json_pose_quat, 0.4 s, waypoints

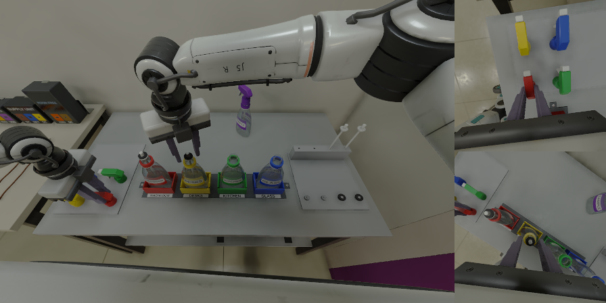R 421 133 951, 12 7 -99, 47 -88 0, 42. L 339 420 810, 0 0 -100, 100 7 0, 21. Base. Head 3 52. Camera 145 4 1324, 61 4 -79, 6 -100 0
{"right": {"position": [0.421, 0.133, 0.951], "rotation": [0.019, -0.967, -0.243, -0.067], "gripper": 0.042}, "left": {"position": [0.339, 0.420, 0.810], "rotation": [0.000, -0.683, -0.730, -0.001], "gripper": 0.021}, "base": [0.000, 0.000, 0.000], "head": [0.059, 0.907]}

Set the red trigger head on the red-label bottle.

{"right": {"position": [0.430, 0.102, 0.986], "rotation": [0.017, -0.971, -0.229, -0.070]}, "left": {"position": [0.348, 0.403, 0.873], "rotation": [0.000, -0.672, -0.740, -0.001], "gripper": 0.000}, "head": [0.057, 0.907]}
